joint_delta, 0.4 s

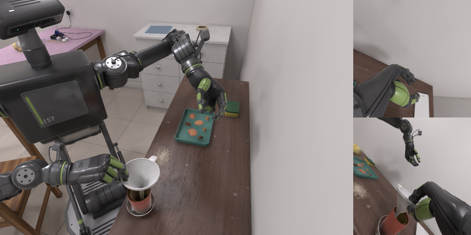R joints 73 35 -83 122 -146 25 -142, 402 102 153, 28 57 -77, 20 75 63, 0, tips 14 38 123, 23 52 124, 6 53 125, -10 43 56, -22 42 51. L joints 66 103 -45 129 78 -51 137, 444 368 312, 72 -63 -29, -47 -75 46, 30, tips 15 -24 125, 24 -69 125, 6 -69 125, -10 -40 66, -22 -39 60. Torso joints 338. Camera 777 79 660, -67 37 -65, 50 86 -2

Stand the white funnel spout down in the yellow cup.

R486499499495489495497500t500509497i499495498m500495497r500500500l501499501 L500500500500500500500501t500501500i500500500r500499499l500500500
